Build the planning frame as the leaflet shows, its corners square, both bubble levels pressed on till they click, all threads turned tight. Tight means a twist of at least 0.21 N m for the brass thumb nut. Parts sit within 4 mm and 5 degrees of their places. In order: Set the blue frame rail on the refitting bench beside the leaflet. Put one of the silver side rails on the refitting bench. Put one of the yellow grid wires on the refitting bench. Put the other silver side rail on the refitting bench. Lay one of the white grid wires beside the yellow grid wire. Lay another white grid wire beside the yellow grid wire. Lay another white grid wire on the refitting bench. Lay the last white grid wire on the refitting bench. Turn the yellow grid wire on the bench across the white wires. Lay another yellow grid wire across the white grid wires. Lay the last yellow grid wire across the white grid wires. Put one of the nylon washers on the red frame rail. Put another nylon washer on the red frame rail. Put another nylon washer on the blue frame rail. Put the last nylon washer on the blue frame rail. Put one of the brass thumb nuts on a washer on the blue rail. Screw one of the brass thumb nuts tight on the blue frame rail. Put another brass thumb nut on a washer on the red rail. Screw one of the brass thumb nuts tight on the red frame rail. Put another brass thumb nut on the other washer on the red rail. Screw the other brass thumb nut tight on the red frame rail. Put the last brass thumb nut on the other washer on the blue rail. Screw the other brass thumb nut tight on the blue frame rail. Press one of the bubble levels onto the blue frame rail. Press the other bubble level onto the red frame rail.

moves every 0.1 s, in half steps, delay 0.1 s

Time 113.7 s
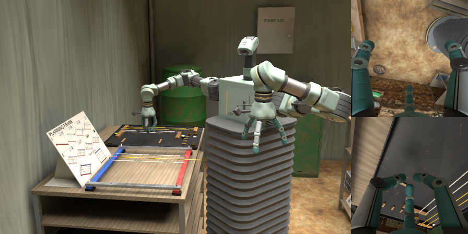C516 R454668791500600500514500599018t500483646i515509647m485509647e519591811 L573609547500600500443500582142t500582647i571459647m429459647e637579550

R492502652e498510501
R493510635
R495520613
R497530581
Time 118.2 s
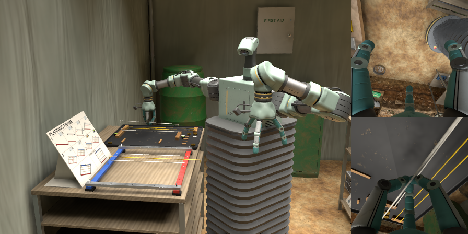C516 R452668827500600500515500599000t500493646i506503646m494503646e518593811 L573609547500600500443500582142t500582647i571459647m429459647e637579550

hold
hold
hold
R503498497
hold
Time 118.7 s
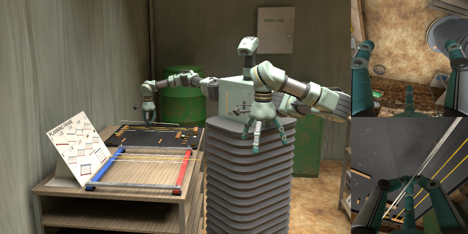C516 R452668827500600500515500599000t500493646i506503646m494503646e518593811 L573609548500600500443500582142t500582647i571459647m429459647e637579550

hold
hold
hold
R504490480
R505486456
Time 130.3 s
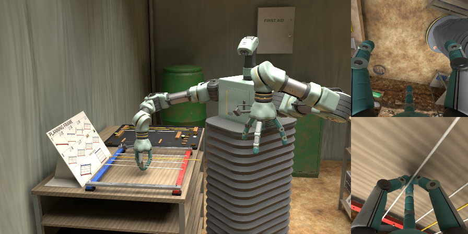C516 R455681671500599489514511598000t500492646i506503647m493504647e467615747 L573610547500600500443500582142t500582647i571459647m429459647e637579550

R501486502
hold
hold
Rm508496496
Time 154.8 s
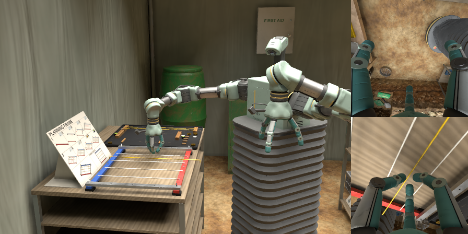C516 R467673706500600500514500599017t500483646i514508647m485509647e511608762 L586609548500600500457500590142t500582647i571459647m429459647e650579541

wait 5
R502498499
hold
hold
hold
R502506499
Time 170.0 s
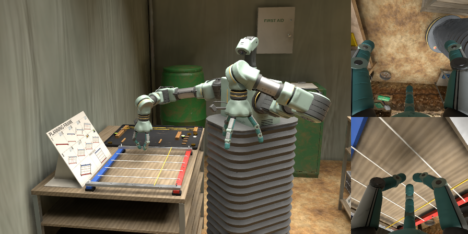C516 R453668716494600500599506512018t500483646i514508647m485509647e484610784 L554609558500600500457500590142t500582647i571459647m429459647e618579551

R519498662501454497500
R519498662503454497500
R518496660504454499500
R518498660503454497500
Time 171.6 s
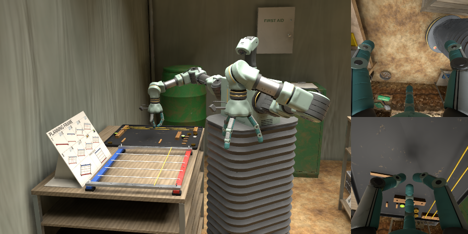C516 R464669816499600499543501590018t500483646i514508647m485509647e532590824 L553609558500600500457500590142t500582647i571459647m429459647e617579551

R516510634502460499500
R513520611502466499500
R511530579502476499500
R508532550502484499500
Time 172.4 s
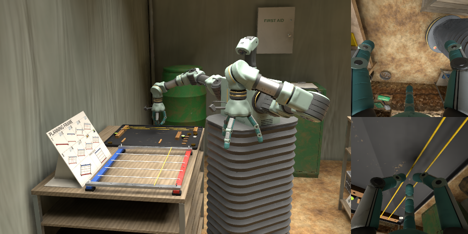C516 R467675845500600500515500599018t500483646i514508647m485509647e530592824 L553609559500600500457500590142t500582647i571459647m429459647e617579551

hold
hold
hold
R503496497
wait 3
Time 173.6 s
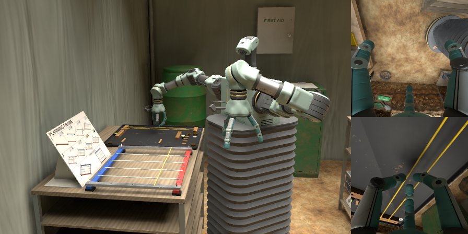C516 R467677845500600500515500599018t500483646i514508647m485509647e529592823 L553609559500600500457500590142t500582647i571459647m429459647e617579551

R502532499
R502528499
R502524499
hold
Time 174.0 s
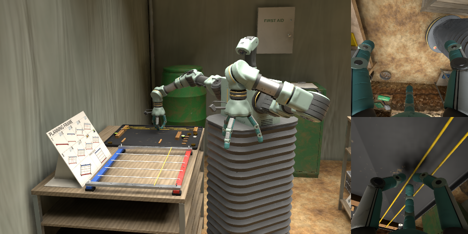C516 R467683845500600500515500599018t500483646i514508647m485509647e527594823 L553609559500600500457500590142t500582647i571459647m429459647e617579551

hold
hold
Rt500504500i496498500m504498500
Rt500505500i495497500m505497500
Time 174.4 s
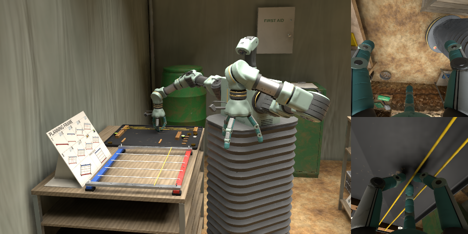C516 R467685845500600500515500599017t500483646i514508647m485509647e526594822 L553609559500600500457500590142t500582647i571459647m429459647e617579551

Rt500505500i495497500
Rt500505500i495497500m505497500
Rt500505500i495497500m505497500
Rt500505500i494497499m505497499
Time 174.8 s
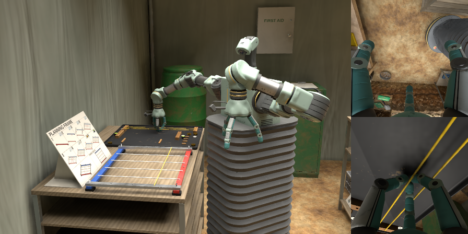C516 R467685845500600500515500599006t500489647i509505647m490506647e526594822 L553609559500600500457500590142t500582647i571459647m429459647e617579551

Rt500501500i498499499m502499499
Rt500503498i494497496m505497497
Rt500506496i491495494m508495495
R504492499i492495495
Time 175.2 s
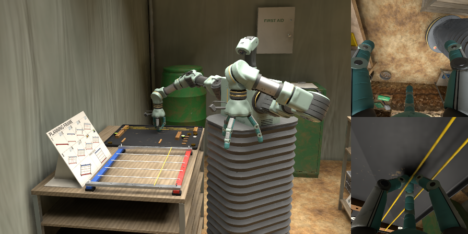C516 R467685845500600500515500599001t500491647i507504647m493504647e526594822 L553609559500600500457500590142t500582647i571459647m429459647e617579551

R504484499i492495495m508495495
R504470501
R503458501
R503442501
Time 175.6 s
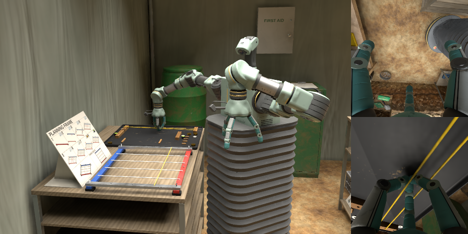C516 R467683845500600500515500599000t500492646i506503646m494503646e527594823 L553609559500600500457500590142t500582647i571459647m429459647e617579551

R502432499e521486508
R502428499e521488508
R502434499
R502452499
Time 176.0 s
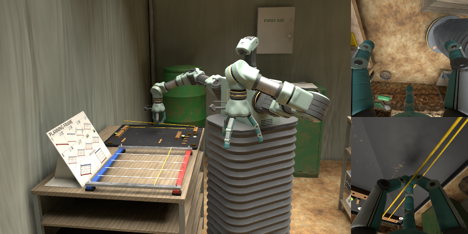C516 R467674845500600500515500599000t500492646i506503646m494503646e530591824 L553609559500600500457500590142t500582647i571459647m429459647e617579551

hold
hold
hold
hold
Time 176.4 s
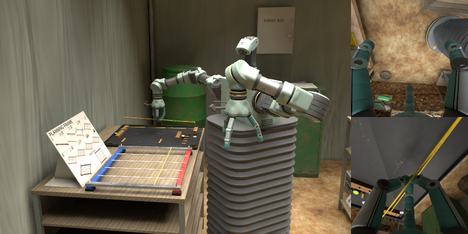C516 R467668845500600500515500599000t500492646i506503646m494503646e532590824 L553609559500600500457500590142t500582647i571459647m429459647e617579551

R500492479500506500500
R493486454500512500500
R486484418498522501500
R479484391498530501500
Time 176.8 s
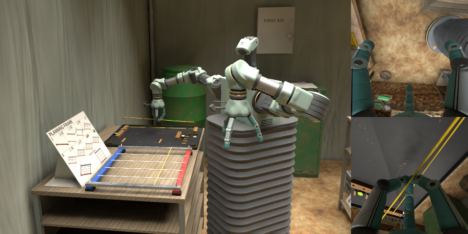C516 R466668841500600500519500598000t500492646i506503646m494503646e532590824 L553609559500600500457500590142t500582647i571459647m429459647e617579551

R473490366497536499500
R472492347497542499500
R469496338497544499500
R468496336498546501500
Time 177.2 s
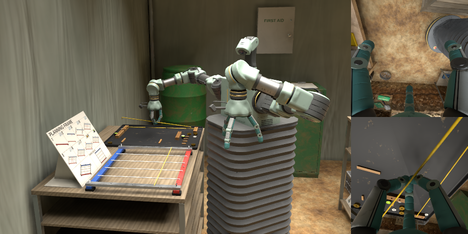C516 R462666820501600499538501593000t500492646i506503646m494503646e530590824 L553609558500600500457500590142t500582647i571459647m429459647e617579551

R468496336498546501500
R470496335498548501500
R470496335496548499500
R468498336496548499500
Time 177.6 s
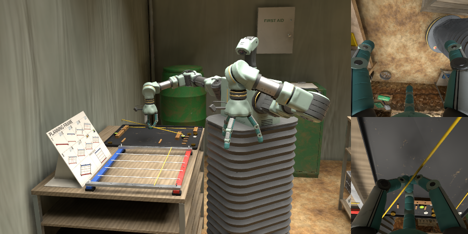C516 R456666794500600498560501580000t500492646i506503646m494503646e522594820 L553609558500600500457500590142t500582647i571459647m429459647e617579551

R468496336496546501500
R468496336498546501500e407538433
R468496336498546501500
R469496338498546501500
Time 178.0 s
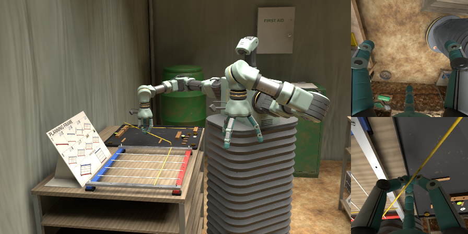C516 R449666764500600497581502559000t500492646i506503646m494503646e505602809 L553609558500600500457500590142t500582647i571459647m429459647e617579551

R469496338496546501500
R470496337496546501500
R470496335496546501500
R470498335498546501500
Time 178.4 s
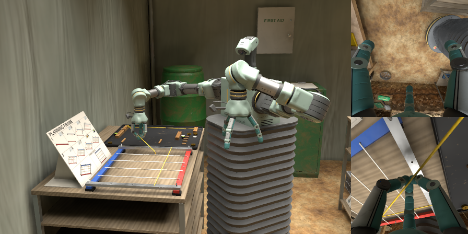C516 R444666741498600496592503540000t500492646i506503646m494503646e494606798 L553609558500600500457500590142t500582647i571459647m429459647e617579551

R468498336499546503500
R468496336499546503500
R469498338499546503500
R470500342499546503500
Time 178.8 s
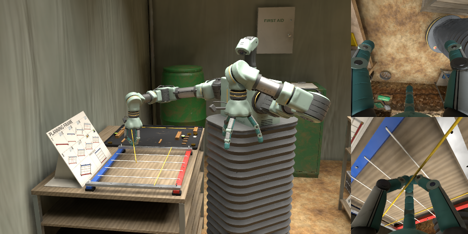C516 R439666714497600496599504515000t500492646i506503646m494503646e481611778 L553610558500600500457500590142t500582647i571459647m429459647e618579551

R473510357499540503500
R478524379499534503500
R485538414499526503500
R490546444499518503500
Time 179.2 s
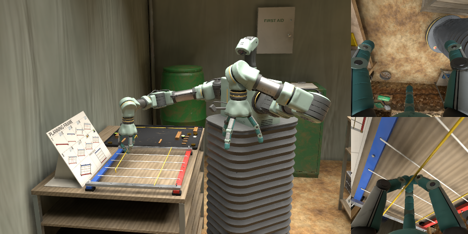C516 R434669691495600496600505493000t500492646i506503646m494503646e474614756 L554610558500600500457500590142t500582647i571459647m429459647e618579551

R495544472
R499536490498504501500
R501522497
hold
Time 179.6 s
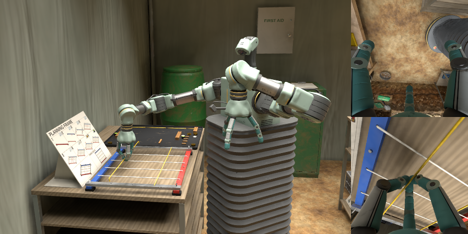C516 R433676686494600496599505487000t500492646i506503646m494503646e474618748 L554610558500600500457500590142t500582647i571459647m429459647e618579551

hold
hold
hold
hold
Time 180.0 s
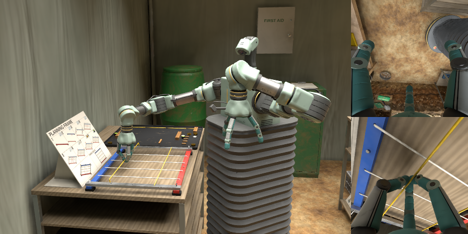C516 R433677685494600496599505487000t500492646i506503646m494503646e474619748 L554610558500600500457500590142t500582647i571459647m429459647e618579551

R501498504
R500498506
hold
R500496506
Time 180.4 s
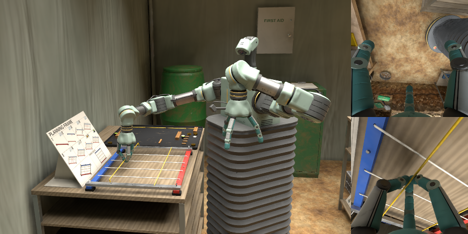C516 R433677686494600496599505487000t500492646i506503646m494503646e474619748 L554610558500600500457500590142t500582647i571459647m429459647e618579551

hold
hold
hold
R503498501499498504500
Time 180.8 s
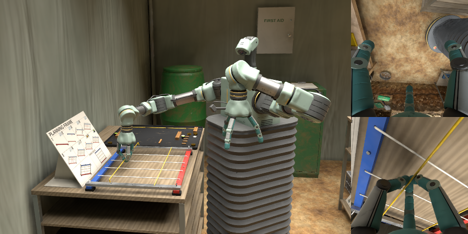C516 R432677686494600496599505487000t500492646i506503646m494503646e474619748 L554610558500600500457500590142t500582647i571459647m429459647e618579551

R503498503499498511500
R503500503501498515500
R503500503501498515500
hold
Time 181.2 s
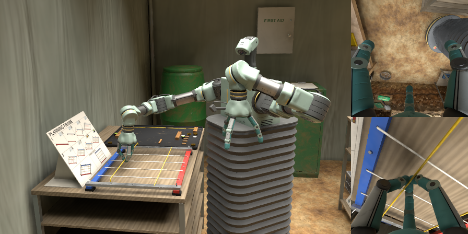C516 R432677686489599496599510488000t500492646i506503646m494503646e474620750 L554610558500600500457500590142t500582647i571459647m429459647e618579551

hold
hold
hold
R501500504
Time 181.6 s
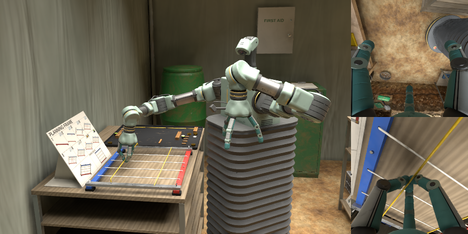C516 R432677686486599496598513488000t500492646i506503646m494503646e475620751 L554610558500600500457500590142t500582647i571459647m429459647e618579551

R501502504501500502500
R501506504
R501508502
R501512502
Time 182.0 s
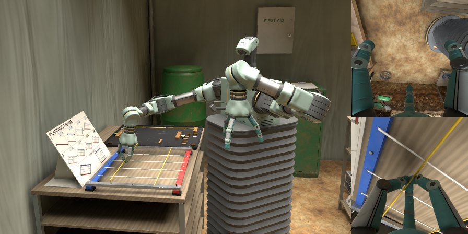C516 R432678686486599497598514489000t500492646i506503646m494503646e475621751 L554610558500600500457500590142t500582647i571459647m429459647e618579551

R501512502
R503514501
R503512503
R505510503
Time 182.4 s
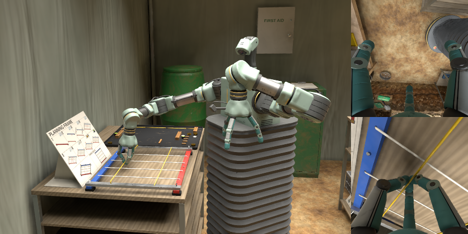C516 R432681686485599497598514489000t500492646i506503646m494503646e475622750 L554610558500600500457500590142t500582647i571459647m429459647e618579551

R503508503
hold
hold
R503498501
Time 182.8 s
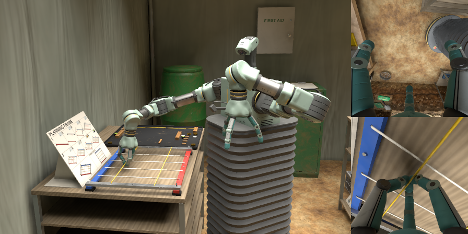C516 R433682687486599497598514489000t500492646i506503646m494503646e476623751 L554610558500600500457500590142t500582647i571459647m429459647e618579551

hold
hold
hold
Ri492496496
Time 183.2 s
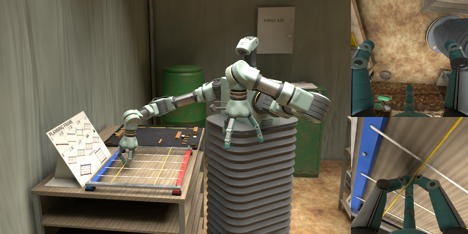C516 R433682686485599497598514489000t500492646i506503646m494503646e476623750 L554610558500600500457500590142t500582647i571459647m429459647e618579551

Rt500501499i496499498m503499498
Rt500494500i504503499m496503499
R503498501t500490500i510506500m491506500
Rt500491501m491506501
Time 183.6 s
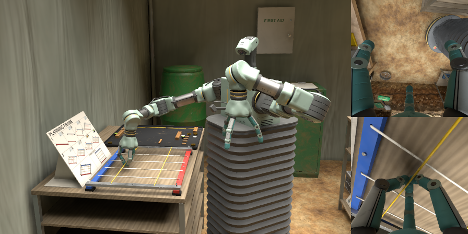C516 R433682686485599497598514489003t500489646i508504646m492504645e476623750 L554610558500600500457500590142t500582647i571459647m429459647e618579551

Rt500494501i507504501
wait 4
R503496503
hold
R505496503
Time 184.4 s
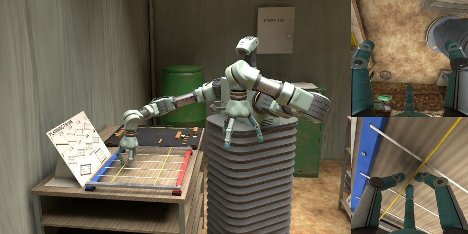C516 R433682686485599497598514489021t500481647i516509647m484509647e476623750 L554610558500600500457500590142t500582647i571459647m429459647e618579551

R505486503
R505472503
R505452509500498500500
R508440518500496500500t500501500i499500500m501499500
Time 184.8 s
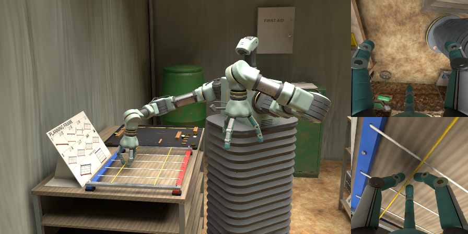C516 R433680686485599497598514489021t500481647i516509647m484509647e475621751 L554610558500600500457500590142t500582647i571459647m429459647e618579551

R511436541502490499500t500505498i495497498m505497498
R515440567502484499500t500501500i499500500m501500500
R519456599503476497500t500503499i496498498m504498498
R525472624505468496500t500499501i501501501m499501501
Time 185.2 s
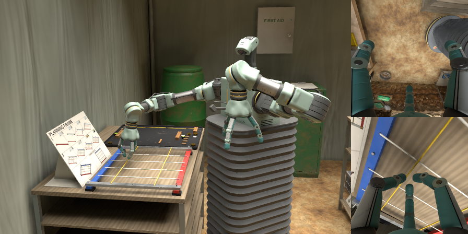C516 R435672691485599497599514493016t500484646i514508646m486508646e475617757 L554610558500600500457500590142t500582647i571459647m429459647e618579551

R530486644505464496500
R532494651506460498500m498501501
R532498658505460496500
R532498658507458496500
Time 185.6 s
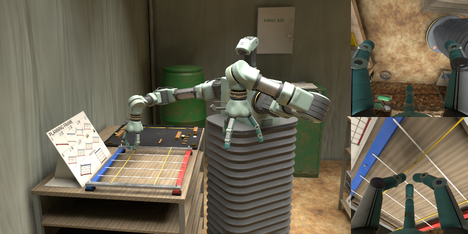C516 R439668712487599497598513512017t500483647i514508646m486508646e480612776 L554610558500600500457500590142t500582647i571459647m429459647e618579551

R532498658507460496500
R533496655506460498500
R533498655506460498500
R532498658505458496500
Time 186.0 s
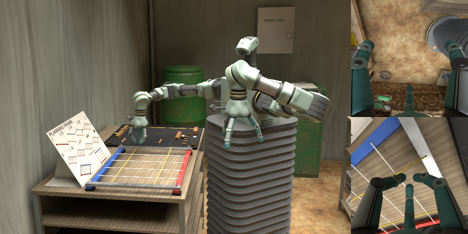C516 R445668740490599497592510537018t500483647i514508647m485509647e496606800 L553609558500600500457500590142t500582647i571459647m429459647e618579551

R532498658505458496500
R532498658505458496500
R534498657503460497500
R533496655503460497500
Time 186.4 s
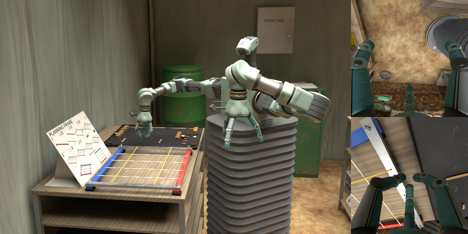C516 R450668763492600498583508555018t500483647i514508647m485509647e507602811 L553609558500600500457500590142t500582647i571459647m429459647e617579551

R533496655503460497500
R532496656503458497500
R532498656503458497500
R532498658503458497500
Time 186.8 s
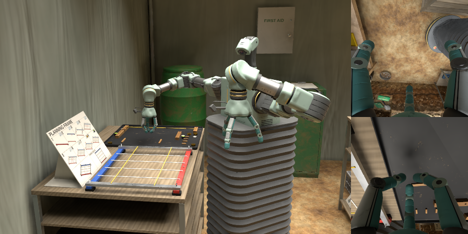C516 R455668788495600498569505572018t500483647i514508647m485509647e520595819 L553609558500600500457500590142t500582647i571459647m429459647e617579551

R532498658504458499500
R534496657504458499500e543480517
R533496655503458497500e533490512
R533496655503458497500
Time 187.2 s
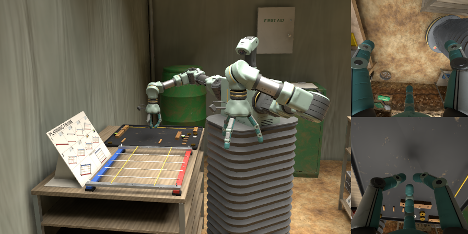C516 R460669813497600498550503586018t500483647i514508647m485509647e529590823 L553609558500600500457500590142t500582647i571459647m429459647e617579551

R532500651503458497500
R531502648503460497500
R527510630503464497500
R524520608501470497500
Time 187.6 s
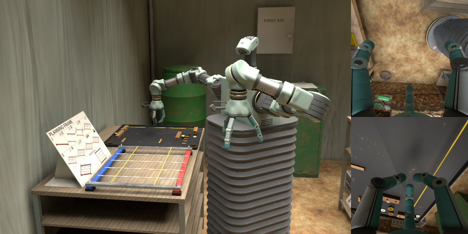C516 R465669838499600499530502595018t500483647i514508647m485509647e532590824 L553609559500600500457500590142t500582647i571459647m429459647e617579551

R518530576502478499500
R512532551502486499500
R508524525
hold
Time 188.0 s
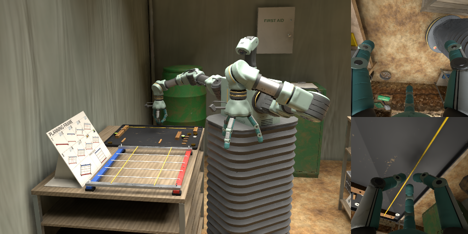C516 R468673853500600499516501599018t500483647i514508647m485509647e528592823 L553609559500600500457500590142t500582647i571459647m429459647e617579551

R503502501
hold
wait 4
R503496495
hold
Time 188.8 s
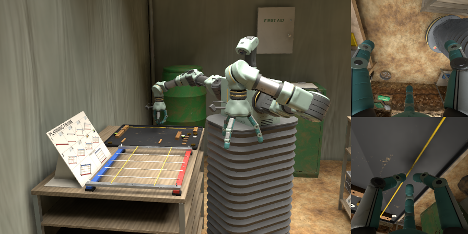C516 R469675854500600500515500599018t500483647i514508647m485509647e527593823 L553609559500600500457500590142t500582647i571459647m429459647e617579551

hold
hold
hold
R502506499
R502514499
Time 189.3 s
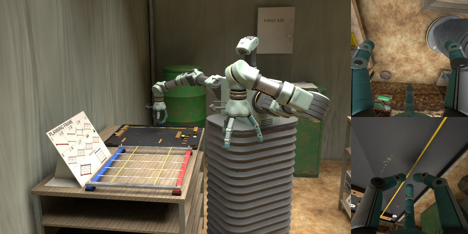C516 R469675854500600500515500599018t500483647i514508647m485509647e528593823 L553609559500600500457500590142t500582647i571459647m429459647e617579551

R503526501
R503530501
R503532501
R502532499
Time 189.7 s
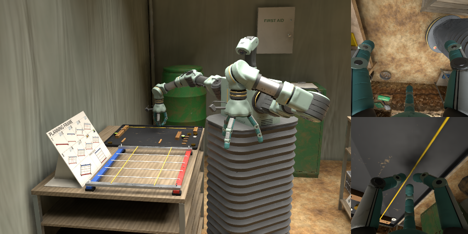C516 R469679854500600500515500599018t500483647i514508647m485509647e526594822 L553609559500600500457500590142t500582647i571459647m429459647e617579551

R502528499
R502524499
hold
hold
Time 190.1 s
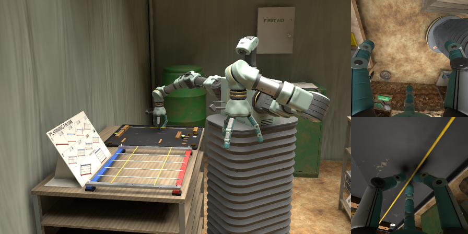C516 R469684854500600500515500599018t500483647i514508647m485509647e524596821 L553609559500600500457500590142t500582647i571459647m429459647e617579551

hold
Rt500505500i497498500m503498500
Ri496497500m504497500
Rt500506500i496497500m504497500
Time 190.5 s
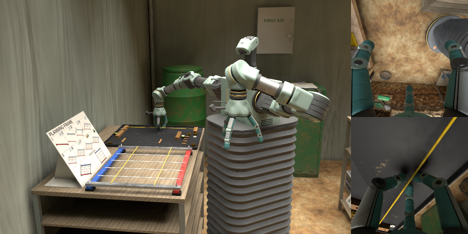C516 R468685854500600500515500599014t500486647i513508647m486508647e524596821 L553609559500600500457500590142t500582647i571459647m429459647e617579551

Rt500505500i495497500m505497500
Rt500505500i495498500m505498500
Rt500505500i495497500m505498500
Rt500501500i495497500m505497500
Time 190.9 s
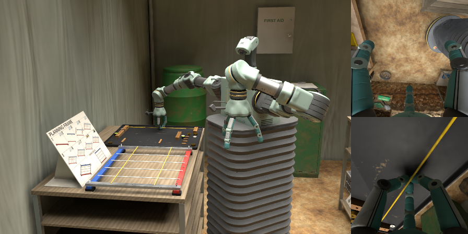C516 R468685854500600500515500599002t500491647i508505647m492505647e524596821 L553609559500600500457500590142t500582647i571459647m429459647e617579551

Rt500503498i497498498m503498498
Rt500506496i493496495m507496495
Rt500508496i492495494m508495494
hold
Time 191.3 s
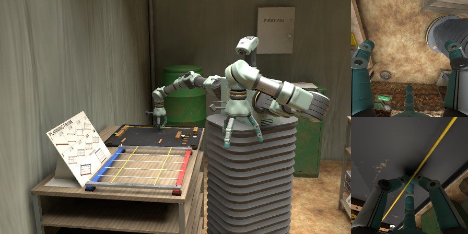C516 R468685854500600500515500599000t500493646i506504647m494504646e524596821 L553609559500600500457500590142t500582647i571459647m429459647e617579551

R502492499
R502484499
R502470499
R502456499
